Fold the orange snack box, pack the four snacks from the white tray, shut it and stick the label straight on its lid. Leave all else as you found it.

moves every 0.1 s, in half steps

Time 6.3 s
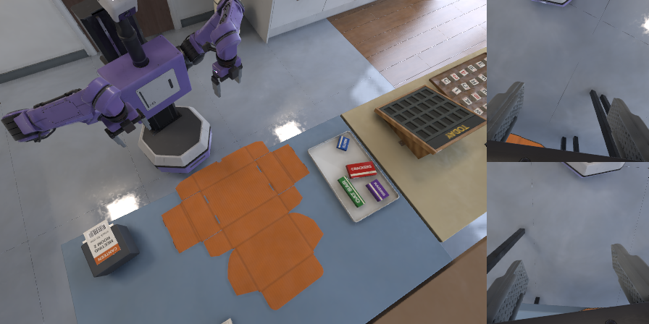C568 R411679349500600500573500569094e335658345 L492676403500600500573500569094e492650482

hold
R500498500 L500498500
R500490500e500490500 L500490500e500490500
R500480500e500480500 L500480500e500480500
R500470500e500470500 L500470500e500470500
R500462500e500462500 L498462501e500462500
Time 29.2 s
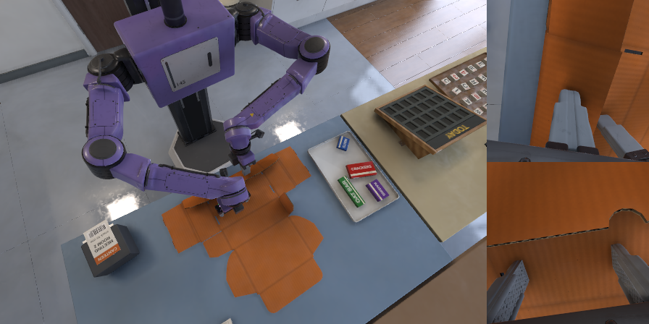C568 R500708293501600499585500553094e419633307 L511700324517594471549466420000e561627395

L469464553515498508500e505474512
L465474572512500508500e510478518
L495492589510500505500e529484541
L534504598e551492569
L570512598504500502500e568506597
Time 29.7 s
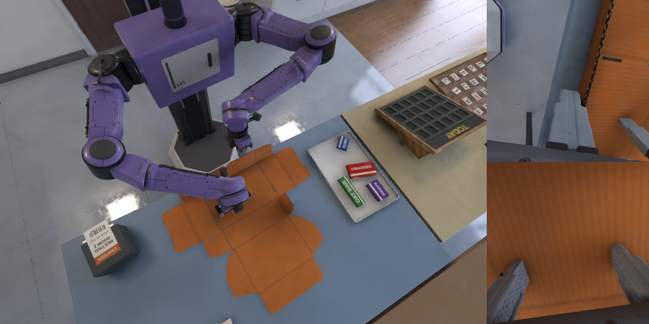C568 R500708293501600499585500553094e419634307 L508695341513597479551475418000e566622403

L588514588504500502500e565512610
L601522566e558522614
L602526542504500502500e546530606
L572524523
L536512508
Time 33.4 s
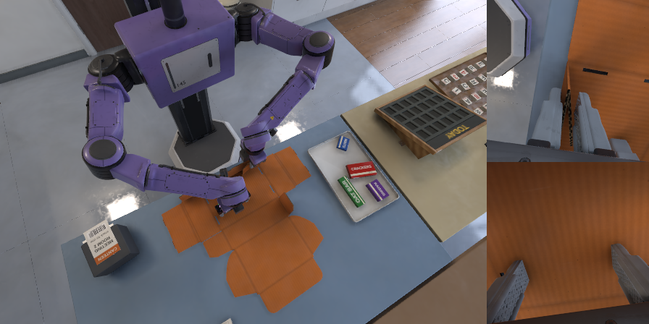C568 R500708293501600499585500553094e419634307 L517697332503600496551495414033e565626400

R498518501 L544498530477500488540e539492558
R498480501 L532476525485500492530e529490546
R498434501501498502500e490470501 L513454515
R499390498497482500500e489452502 L497436505
R490376503493462501490e480446504 L492432499502496499500
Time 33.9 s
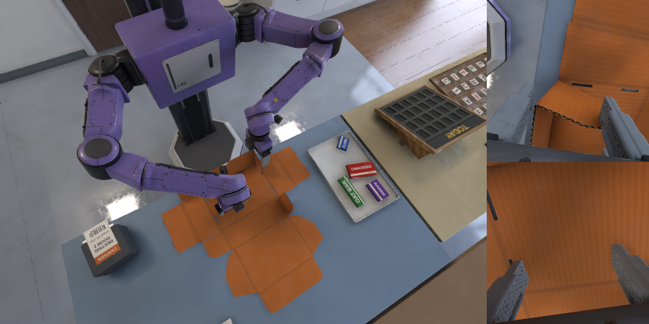C568 R500698292500600500583500556094e418629307 L522690337509598485550482415074e570622409

R465392514490440503500e454452502 L493440485501478502500
R433418523488426505483e425468498 L494454466502456506503
R405454531488418505500e397494496 L493472446502436509500
R388482535488416505483 L492486436502426509503
R381500539488414505500 L492496433502420509500
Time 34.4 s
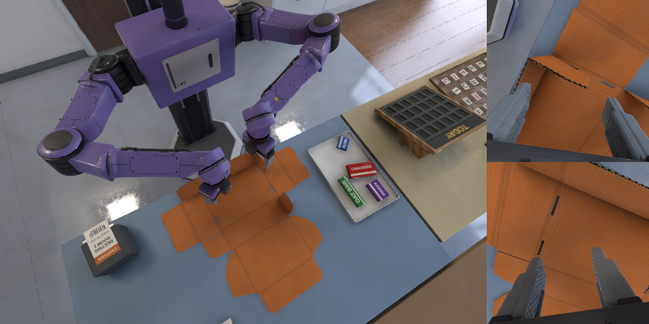C568 R484681298501599490540509591050e399624307 L521681329509599490578487439080e563615403

R378504542488414505484 L495500433502420509504e446488446
R379504543487414506500 L497502432502420509500e447496451
R378504542487414506483 L497504432502422509504e444500450
R379504540487414506500 L495506433501422510500e444506450
R385504538488420505483 L497510434501422510503e444514450
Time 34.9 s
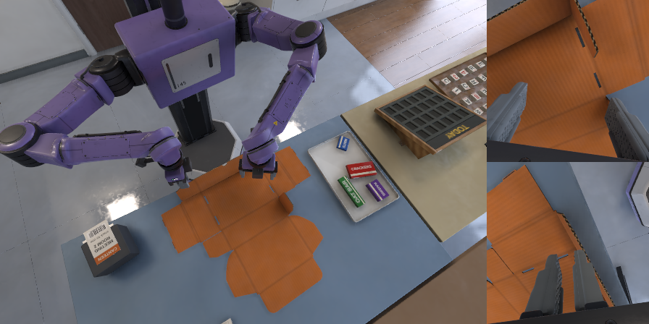C568 R456681307509598482473520594017e367631316 L520681313506600497600494498088e550613390

R423502529491446505500 L496524440501420510500e449524456
L498538449502424509503e455532462
R493502504 L500554466501442507500
R502502499 L503564479500464506500
R500502500501500502500 L501570492498484501500
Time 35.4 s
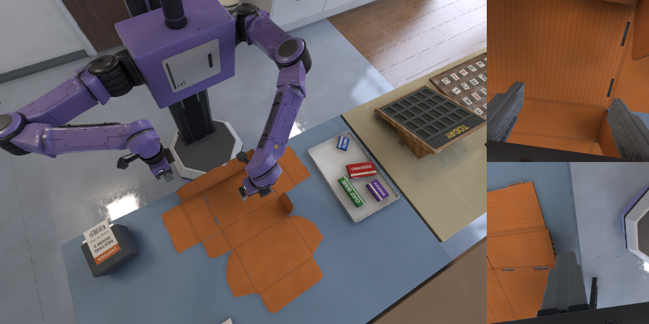C568 R446682310512597480451523584000e356634324 L519690302500600501587500549094e541620382

L499568498
L498570501
R500500500 L500568500
L503556500e501534492
R502504499 L500542500
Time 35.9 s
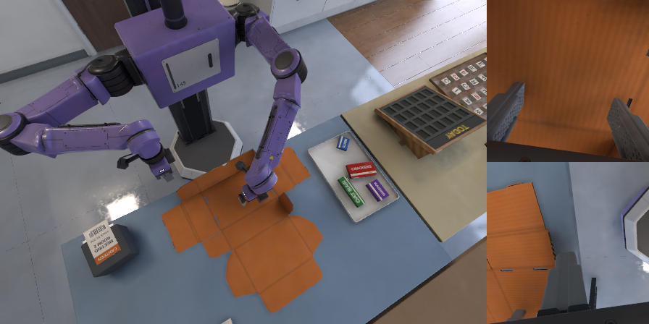C568 R446682310511597480451523584000e356634324 L519705302500600500586500551094e540627380

R503528495 L500526500
R507554486 L500518500
R510572481 L500518500
R511574480 L500522500
R510552487 L500524500
